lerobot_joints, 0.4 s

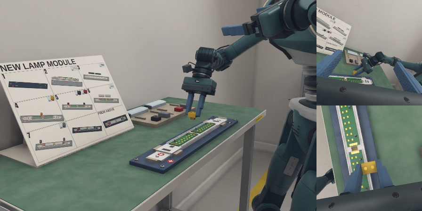R joints 49 30 -71 113 -131 75 15, 405 -9 928, 22 36 -91, 86 -51 0, 29. L joints -7 30 53 134 -61 84 -11, 311 284 1226, 53 -84 -7, -77 -52 38, 110. Torso joints 485. Base. Camera 484 1054 1197, 4 -97 -23, -100 -4 0
{"right_j1.pos": 48.5, "right_j2.pos": 29.6, "right_j3.pos": -71.2, "right_j4.pos": 112.7, "right_j5.pos": -130.9, "right_j6.pos": 75.2, "right_j7.pos": 15.1, "right_grip.pos": 26, "left_j1.pos": -7.4, "left_j2.pos": 30.3, "left_j3.pos": 52.6, "left_j4.pos": 133.9, "left_j5.pos": -60.9, "left_j6.pos": 83.6, "left_j7.pos": -10.6, "left_grip.pos": 100, "t1.pos": 485.3, "forward.pos": 0.0, "left.pos": 0.0, "turn_left.pos": 0.0}

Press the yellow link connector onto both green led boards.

{"right_j1.pos": 48.3, "right_j2.pos": 22.2, "right_j3.pos": -73.6, "right_j4.pos": 110.9, "right_j5.pos": -135.2, "right_j6.pos": 77.7, "right_j7.pos": 20.0, "right_grip.pos": 0, "left_j1.pos": -7.4, "left_j2.pos": 30.3, "left_j3.pos": 52.6, "left_j4.pos": 133.9, "left_j5.pos": -60.9, "left_j6.pos": 83.5, "left_j7.pos": -10.6, "left_grip.pos": 100, "t1.pos": 485.3, "forward.pos": 0.1, "left.pos": 0.2, "turn_left.pos": 0.0}
